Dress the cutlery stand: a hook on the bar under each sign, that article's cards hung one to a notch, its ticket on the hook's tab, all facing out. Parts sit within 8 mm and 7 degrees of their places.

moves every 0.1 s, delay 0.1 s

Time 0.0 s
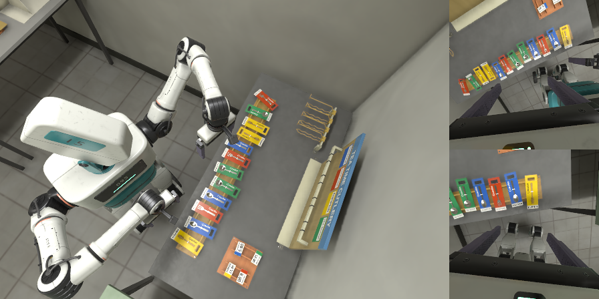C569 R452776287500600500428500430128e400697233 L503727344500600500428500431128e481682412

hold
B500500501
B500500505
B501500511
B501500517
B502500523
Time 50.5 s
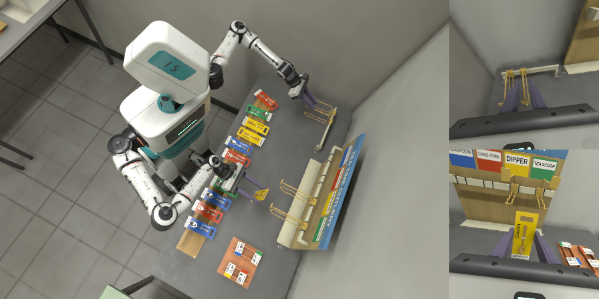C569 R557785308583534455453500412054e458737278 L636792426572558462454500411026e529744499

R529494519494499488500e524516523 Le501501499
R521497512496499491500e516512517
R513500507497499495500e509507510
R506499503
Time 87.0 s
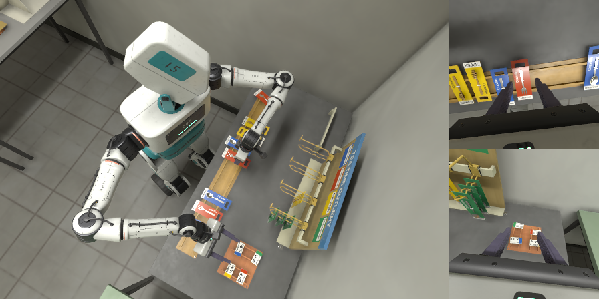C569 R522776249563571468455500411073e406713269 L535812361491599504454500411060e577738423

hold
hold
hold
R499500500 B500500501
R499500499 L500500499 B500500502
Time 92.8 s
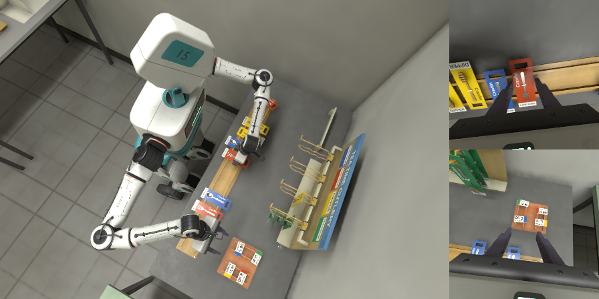C569 R511789257541589480456500410067e410743262 L534824363488599507453500412057e556746431

R479524516507499516500
R479523516507499516500
R478523516508499516500
R478523516508499516500
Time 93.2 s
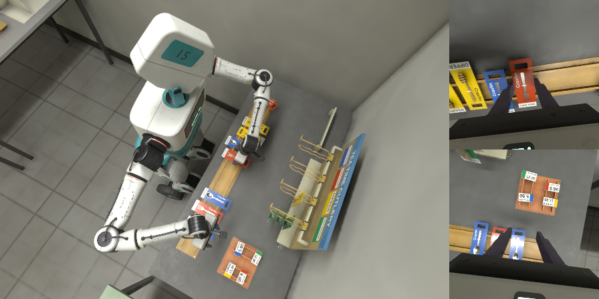C569 R501799264519598490457499410067e414739260 L534825363488599507453500412055e556746431

R479522515507499515500
R481520514506500514500 L501498500
R484517512505500512500 L502495499499500499500
R488511509504499509500 L504489498498500497500
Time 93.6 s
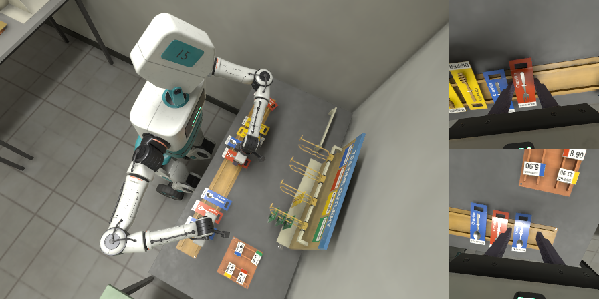C569 R492809271497600502458500409067e421735258 L534824363488599507453501412055e556746431

R493506505502499505500 L507484497497500495500
R497503502501500502500 L512482494495500491500
R499501501 L516482492493500487500
L518484491493500485500e502480504
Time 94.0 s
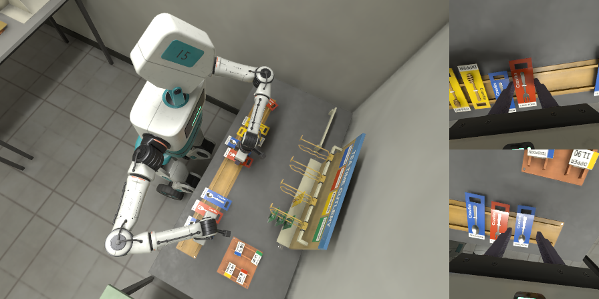C569 R489812274487599505458500409067e424734257 L537818361496600502453500412055e557742432

L520485491492500484500e501483503
Re500502500 L520485490492500484500e501487502
L520486491492500484500
L520485491492500484500
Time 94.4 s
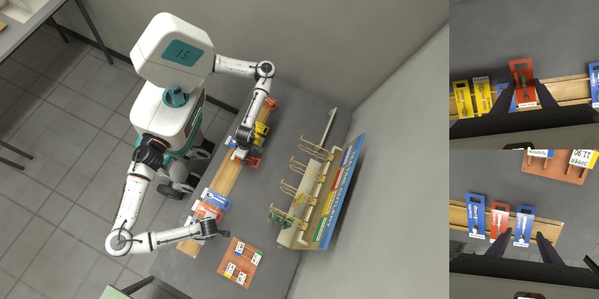C569 R489812274488599506458500409067e424734257 L545811357520597490453500411055e558735434

L520484491492500484500
L519484491492500483500
L519484490492500483500
L520483490492500484500
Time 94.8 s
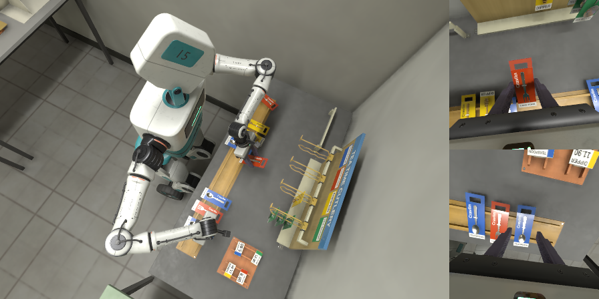C569 R489812274488599506458500409067e424735257 L554805353543588478453500412055e557732434

L519483491492500484500e499493497
L519484492492500484500e499493497
L519484491492500484500
L520483491492499484500
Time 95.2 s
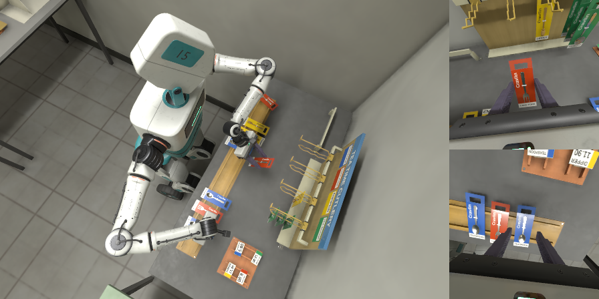C569 R489812274488599506458500409067e424735257 L562797349562571467453500412055e557729433

L519483492491499484500
L519484492492500483500
L518484492492500483500
L519486491492500484500e498504490
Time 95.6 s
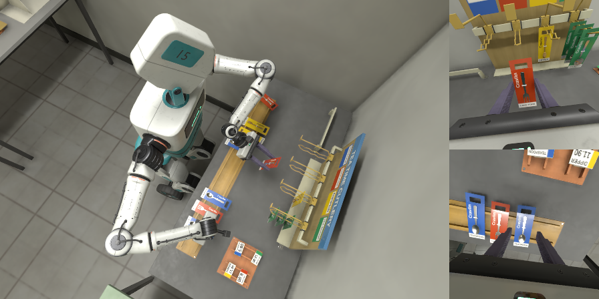C569 R489812274488599506458500409067e424735257 L571790345577549460454500411055e557730431

L520490491492500484500e498504489
L518493492493500485500e499509492
L515496493494500487500e499511492
L510497495495500491500
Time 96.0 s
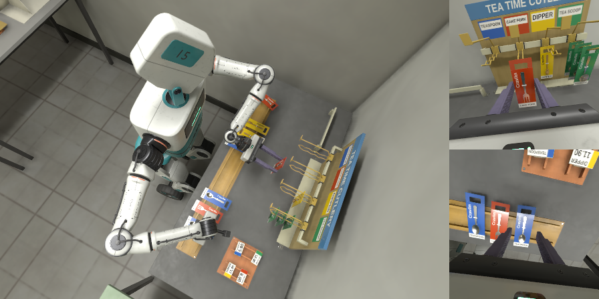C569 R489813274488599506458500409067e424735257 L579785341586524456454500411055e556733427

L506498497497500495500
L503500499499500498500
hold
hold
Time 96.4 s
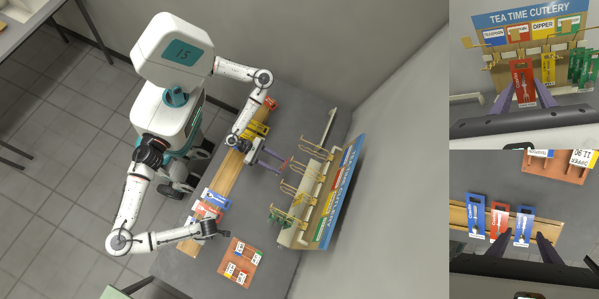C569 R489813274487599506458500409067e424734257 L582785339588514455454500411055e556736425

R500507501 L506500497
R500515501 L513500495501501500500
R500520501e503505499 L518502493
R499521501e503507499 L519504491e500500497
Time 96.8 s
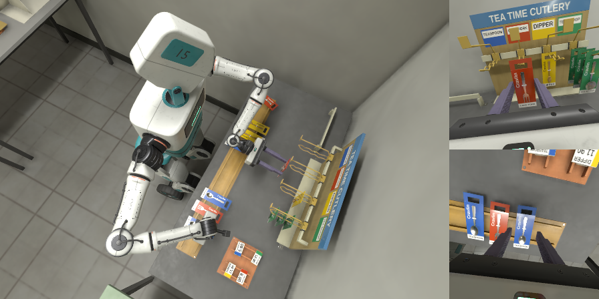C569 R489816274488599506458500409067e425734257 L585785338588514454454500411055e556736425

R499519500 L519505490
R500515500500500500485 L518505490
R500509500 L517501491500500501500
R500504500 L517495491
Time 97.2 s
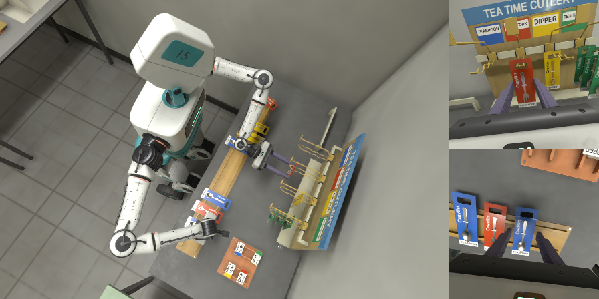C569 R488824274487599506458500409067e426736257 L593787334588514454454501411055e555737424

R500502500 L518498491e499499496
L518503491e498500493
L518500492
L517495491
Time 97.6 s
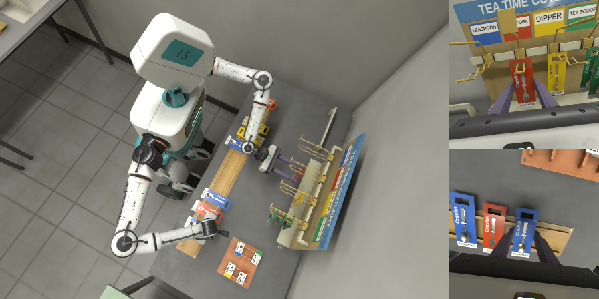C569 R488825274487599506458500409054e427736257 L601786330588515454454500411055e555737423

L518498491
R500500500 L516504492500500500512
R501498499 L510506495
R502494500500500499500 L503505498
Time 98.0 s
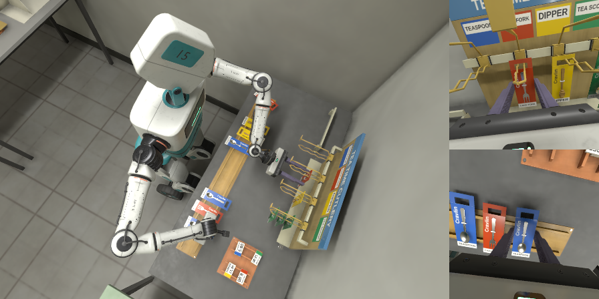C569 R488825274487599506458500409054e426736257 L609786326588515455454500411055e554738421

R507488502499500497500
R513483505497500494500
R523480510496500491500
R532479517495500488500 L499501501
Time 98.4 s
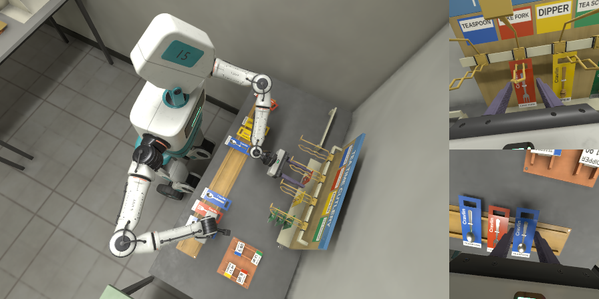C569 R492820275492600503458500409054e426736257 L610787325588515454454500411067e554739420

R540479522494500486500 L495501503501501502500e501494502
R543480525493501485500 L488501506502501504500e502489506
R545480527493501485500 L476500511504502507500e503483511
R545481527494500485500e535486501 L465501518506502511500e504480519
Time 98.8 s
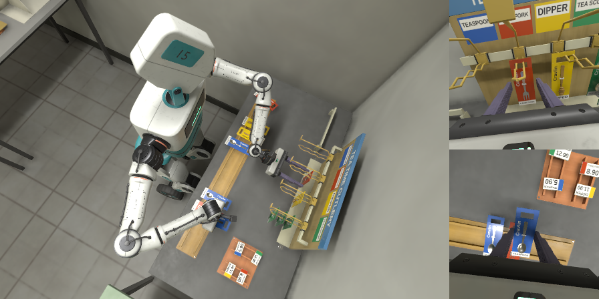C569 R508811284512599494458499409054e433732256 L607788326587518454453500412067e555737422

R544481528494500484500 L460501525507503514500e505477527
R542482530494501484500 L462502532508504516500e504474533
R541484533493501485500 L471504541510504516500e502473541
R539487535493500485500 L480504548510504516500e498472547
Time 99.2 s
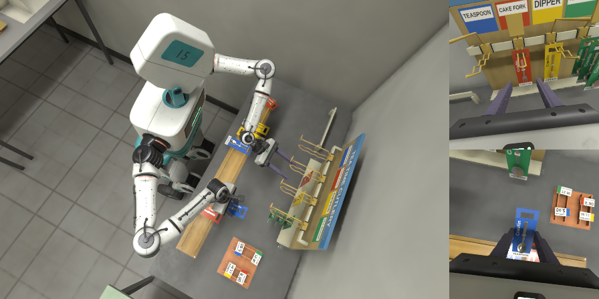C569 R528803296534593483457500410054e450726257 L591788337579539453449500414067e557727433

R537489538493500485500 L488505554510503517500e494473554
R535489539493501484500 L493505558511503516500e490476559
R535489540494501484500 L495508560511504516500e485480558
R535489540494500485500 L496510559511504516500e481484555
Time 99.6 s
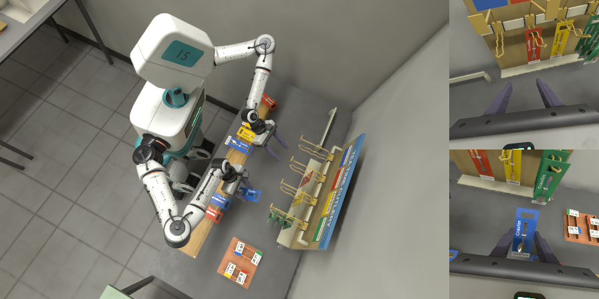C569 R545797312553580473456499410054e476722266 L585790360564563457444501417067e555716456

R535489540493500485500 L495512558511504516500e481497552
R535489541493500484500 L495515559511504516500e481505548
R534489542493500484500 L495517559511504516500e482513543
R534489541493500485500 L495517559512503515500e483516537
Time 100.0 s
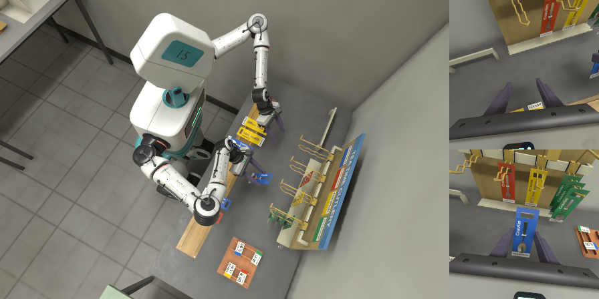C569 R560792330570562465455500411054e498723285 L583795386545582465438500421067e547713479

R534488541493500485500 L494516560513503515500
R534489540493500485500 L494516560513504515500e486516524
R536490538492500485500 L495516560513504514500
R537492536492500485500e513512551 L495516560513504514500
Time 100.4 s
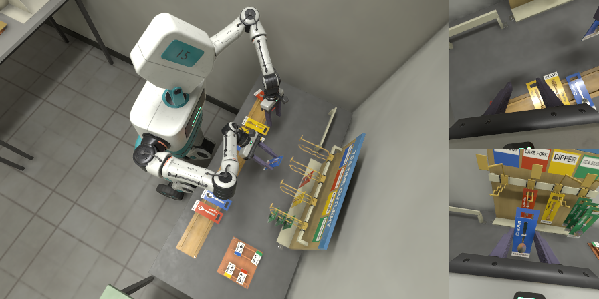C569 R576787347581541458454500411054e512728308 L581802412523595479434500425067e540721494

R535495531493500486500e508512546 L495515560513504514500
R532496525495500488500 L495514559513504514500e495511508
R524498517496499492500e502515524 L496512554513504512500
R515499509497499496500e501512510 L496510546512503510500
